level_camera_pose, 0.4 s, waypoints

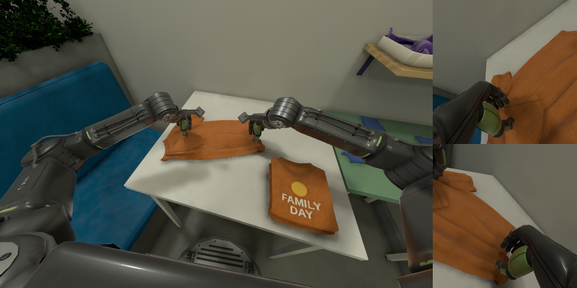R 153 426 416, -1 100 1, -8 -1 100, 27, tips 15 26 125, 21 68 125, 4 68 126, -12 69 122, -27 70 109. L -127 435 455, 0 100 1, -9 1 -100, 30, tips 15 -24 124, 21 -69 126, 4 -69 125, -12 -70 122, -28 -72 109. Base. Head 9 49. Camera 491, 0 75 66, 100 0 0
R538606354499600501492499600027t500500500i500500500m500500500r500500500l500500500 L468609364500600501491501400030t500500500i500500500m500500500r500500500l500500500 B500500500 E500500

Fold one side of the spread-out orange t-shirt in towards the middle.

R538617355499600501492499600027t501499499m500501500r500501500 L469617364500600500491500400030m500501500r500499500
